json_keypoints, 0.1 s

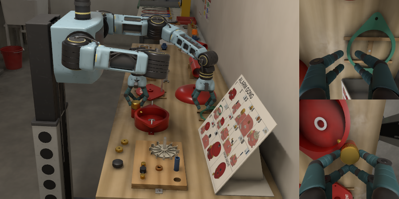R 271 58 70, -1 0 -100, -100 0 1, 34, tips 18 -24 131, 19 27 131, -19 6 125, -19 -6 125. L 575 64 63, 0 0 -100, 100 1 0, 24, tips 19 20 131, 19 -20 131, -19 -20 131, -19 20 131. Base. Camera 335 -1371 733, 0 91 -41, 100 2 4
{"right": {"points": [271.5, 58.1, 189.7, 298.0, 58.3, 69.6, 243.7, 58.2, 69.9], "thumb": [18.5, -23.9, 130.9], "index": [18.6, 26.6, 131.1], "middle": [-18.6, 5.6, 125.5], "ring": [-18.6, -5.5, 125.5]}, "left": {"points": [574.7, 64.2, 183.0, 596.8, 64.1, 63.1, 553.2, 63.7, 62.9], "thumb": [18.6, 19.9, 130.6], "index": [18.6, -19.9, 130.5], "middle": [-18.6, -19.9, 130.5], "ring": [-18.6, 20.4, 130.9]}, "base": [0.0, 0.0, 0.000]}

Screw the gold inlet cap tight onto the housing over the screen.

{"right": {"points": [281.2, 54.1, 189.3, 296.5, 41.8, 69.3, 265.8, 66.6, 69.3], "thumb": [18.6, -1.9, 122.9], "index": [18.6, -9.2, 115.2], "middle": [-18.6, -5.1, 119.5], "ring": [-18.6, 5.1, 119.5]}, "left": {"points": [574.9, 64.3, 182.8, 597.1, 64.5, 62.8, 553.4, 64.1, 62.7], "thumb": [18.6, 20.2, 130.3], "index": [18.6, -19.8, 130.6], "middle": [-18.6, -19.8, 130.6], "ring": [-18.6, 19.6, 130.6]}, "base": [-0.2, -0.2, 0.000]}
